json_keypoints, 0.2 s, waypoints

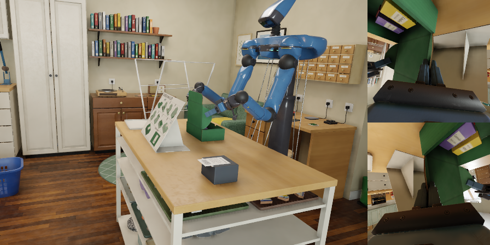R 644 -43 1002, 59 61 -53, -72 69 0, 8. L 644 232 1003, 59 -61 -53, 72 70 0, 8. Base. Camera 1389 1654 1309, -38 -90 -22, -93 38 5
{"right": {"points": [573.5, -116.3, 1065.7, 654.5, -52.8, 1002.5, 634.3, -33.2, 1002.4]}, "left": {"points": [573.0, 304.5, 1066.4, 654.1, 241.3, 1002.9, 633.8, 221.7, 1002.8]}, "base": [0.0, 0.0, 0.000]}

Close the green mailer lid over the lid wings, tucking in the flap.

{"right": {"points": [573.9, -116.0, 1065.6, 666.3, -63.8, 1002.2, 623.2, -21.9, 1002.2]}, "left": {"points": [573.4, 304.6, 1066.0, 666.0, 252.6, 1002.4, 622.7, 210.7, 1002.3]}}
